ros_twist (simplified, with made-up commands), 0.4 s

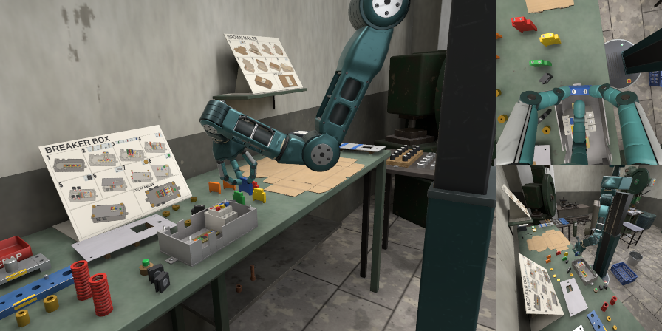R 424 89 136, -7 -36 -93, -74 64 -19, 23, tips 0 -24 152, 22 13 152, -9 5 147. Base. Camera -150 811 433, 58 -77 -27, -81 -59 -6

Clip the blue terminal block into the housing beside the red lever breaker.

twist: {linear: {x: 0.034, y: 0.221, z: 0.042}, angular: {x: 0.00, y: -0.02, z: 0.26}}
gripper: {position: 0.009}
thumb: {thumb_x: 0.000, thumb_y: 0.000, thumb_z: 0.000}
index: {index_x: 0.000, index_y: 0.000, index_z: 0.000}
middle: {middle_x: 0.000, middle_y: 0.000, middle_z: 0.000}
cmd_vel: {linear: {x: 0.000, y: 0.000}, angular: {z: 0.000}}
